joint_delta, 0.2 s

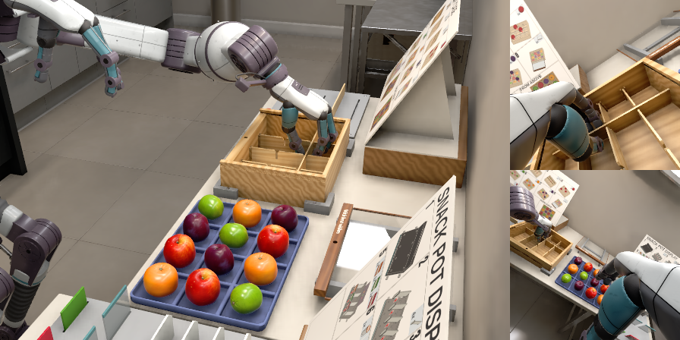R joints 144 58 -72 133 84 -98 73, 576 -172 1101, 0 0 -100, 100 0 0, 119, tips 21 -14 152, 30 130 154, 6 130 155. L joints 102 37 -57 95 39 -82 49, 908 161 841, 7 1 -100, -100 -5 -7, 15, tips 21 -40 153, 34 -76 155, 10 -77 154. Torso joints 272. Base. Camera 1154 -966 1459, -27 82 -50, 95 31 -1

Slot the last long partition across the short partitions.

L501500500500500499500499t500500500i500500500m500500500
